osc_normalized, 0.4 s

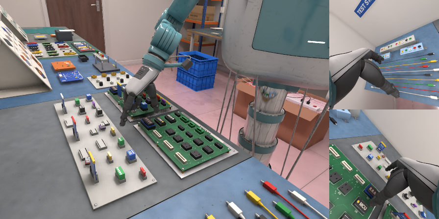R 345 -340 58, 0 3 -100, 91 -41 -2, 72, tips 15 -12 123, 15 105 124, 7 44 74. L 491 113 307, 0 0 -100, -100 0 0, 96, tips 15 12 123, 21 -106 124, 4 -106 125. Base. Camera 801 -82 356, -82 -33 -47, -40 91 5

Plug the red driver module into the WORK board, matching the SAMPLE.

[0.153, -0.035, 0.067, -0.005, -0.010, 0.208, 0.08, -0.002, 0.112, 0.009, 0.000, -0.133, 0.011, 0.000, 0.000, 0.000, 0.000, 0.000, 0.000, 0.000, 0.000, 0.000, -1.00, 0.000, 0.000, 0.000, 0.000, 0.000, 0.000, 0.000, 0.000, 0.000, 0.000, 0.000, 0.000]
